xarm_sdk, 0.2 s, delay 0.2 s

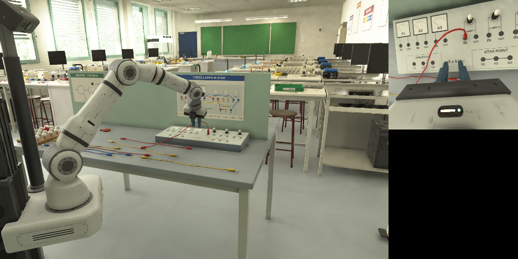R 673 348 122, 18 41 -90, 78 -61 -12, 24. Base. Camera 259 -1012 525, 27 92 -29, 96 -29 -3
arm.set_servo_cartesian([673.2, 348.3, 121.8, -172.3, -25.3, 48.5])
arm.set_gripper_position(182)
base.move(0.0, 0.0, 0.0)

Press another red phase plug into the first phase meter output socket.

arm.set_servo_cartesian([581.1, 364.4, 126.4, -167.5, -2.5, 36.3])
